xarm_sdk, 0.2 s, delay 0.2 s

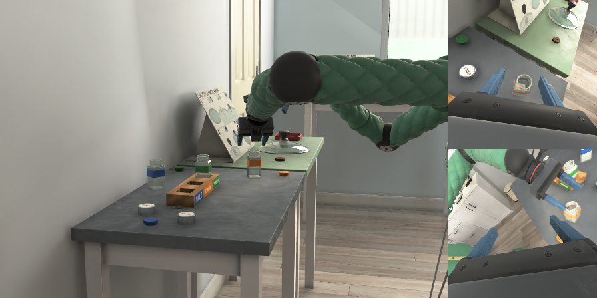R 649 -47 1006, -9 87 -49, 91 -13 -39, 110. L 784 52 884, 38 -67 -63, -87 -49 0, 70. Camera 112 1831 1188, 39 -90 -17, -92 -40 -1
right.set_servo_cartesian([649.5, -46.7, 1006.4, -141.3, -51.5, 50.1])
right.set_gripper_position(850)
left.set_servo_cartesian([783.7, 51.8, 883.6, 179.9, -50.7, -60.3])
left.set_gripper_position(543)

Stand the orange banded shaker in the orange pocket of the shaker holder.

right.set_servo_cartesian([650.1, -46.6, 1006.1, -141.4, -51.5, 50.2])
left.set_servo_cartesian([769.6, 54.4, 883.0, 179.8, -50.4, -59.6])
